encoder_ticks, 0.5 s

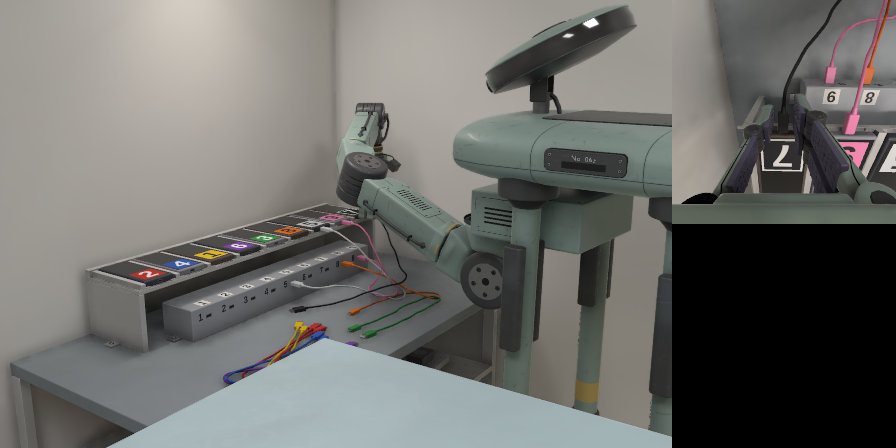R joints -7 113 85 61 -108 -104 -64, 773 -270 149, 0 0 -100, -12 99 0, 22. Torso joints 585. Base. Camera -461 1153 570, 67 -70 -23, -73 -69 -2
1970,3329,3020,2746,820,861,1314,22,585,0,0,2048

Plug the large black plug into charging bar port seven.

1753,3372,2951,2954,742,878,1124,22,586,0,0,2048
